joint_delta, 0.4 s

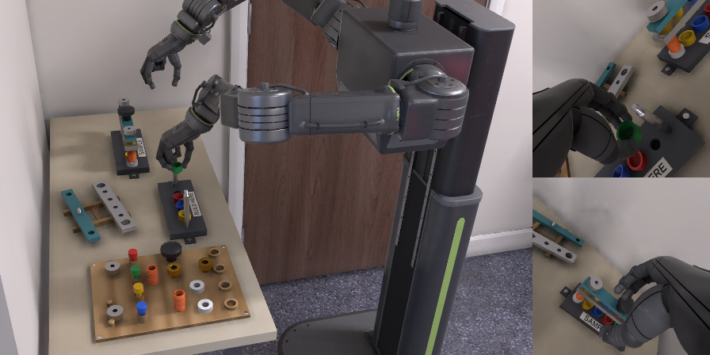R joints 126 75 -125 122 -111 60 -128, 494 -311 214, 0 0 -100, 100 0 0, 40, tips 13 13 104, 20 66 105, 5 66 105, -9 34 55, -18 32 50. L joints 90 -3 -108 88 52 -71 94, 492 -144 87, -1 1 -100, -99 17 1, 19, tips 12 -23 104, 20 -54 106, 5 -55 105, -9 -35 47, -18 -35 43. Torso joints 710. Base. Camera 666 1125 856, -25 -81 -53, -96 27 4

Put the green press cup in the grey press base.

R505501503499507504495501t500500500i500500500m500500500r500500500l501500500 L394502527461400489475484t502486496i498509497m500505498r500500500l500500500 T495 B500500500
